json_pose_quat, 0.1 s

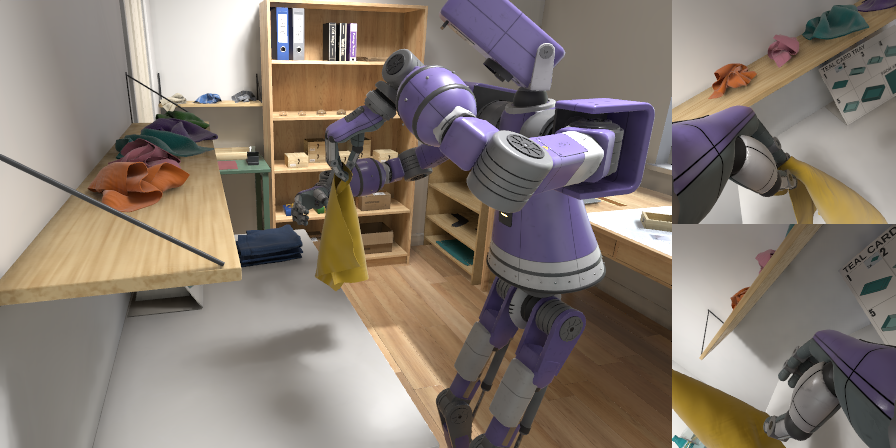R 449 -223 1071, -7 98 -17, 100 7 0, 46, tips 15 16 125, 21 77 125, 4 77 126, -13 78 122. L 455 25 1237, -1 -17 -99, -99 11 -1, 0, tips 15 -38 125, 21 -51 126, 5 -44 123, -13 -47 121. Base. Camera 725 930 1460, -26 -91 -33, -96 27 2
{"right": {"position": [0.449, -0.223, 1.071], "rotation": [0.470, -0.522, -0.561, -0.439], "gripper": 0.046, "thumb": [0.015, 0.016, 0.125], "index": [0.021, 0.077, 0.125], "middle": [0.004, 0.077, 0.126], "ring": [-0.013, 0.078, 0.122]}, "left": {"position": [0.455, 0.025, 1.237], "rotation": [0.061, 0.666, -0.741, 0.058], "gripper": 0.000, "thumb": [0.015, -0.038, 0.125], "index": [0.021, -0.051, 0.126], "middle": [0.005, -0.044, 0.123], "ring": [-0.013, -0.047, 0.121]}, "base": [0.000, 0.000, 0.000]}

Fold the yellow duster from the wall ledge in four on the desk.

{"right": {"position": [0.449, -0.222, 1.071], "middle": [0.004, 0.077, 0.125], "ring": [-0.013, 0.077, 0.122]}, "left": {"position": [0.455, 0.025, 1.238], "thumb": [0.020, -0.075, 0.106], "index": [0.019, -0.029, 0.115], "middle": [0.005, -0.037, 0.119], "ring": [-0.013, -0.048, 0.121]}}
